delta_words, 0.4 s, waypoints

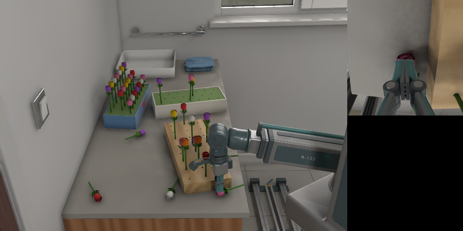R 138 944 1113, 5 100 1, -18 0 98, 0. Base. Camera 983, -2 49 87, 100 3 0

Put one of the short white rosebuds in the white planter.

R right 9 down 1 near 21 tipaway 0
